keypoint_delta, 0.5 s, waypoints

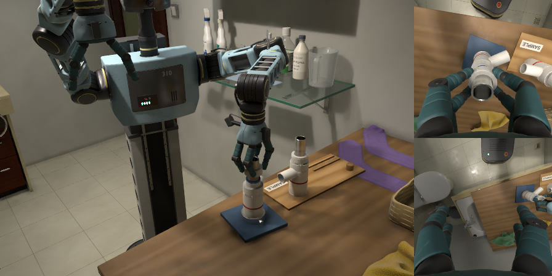R -239 213 774, 0 100 0, 93 0 36, 112, tips 19 -66 131, 19 66 131, -19 66 131, -19 -66 131. L 96 498 845, 0 100 1, 70 0 71, 29, tips 19 22 130, 19 -23 131, -19 -23 131, -19 23 131. Base. Camera 680, -2 43 90, 100 6 0

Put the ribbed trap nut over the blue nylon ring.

R500500500 L500516500489500490511500511t499484494i501527489m501527489r501473488
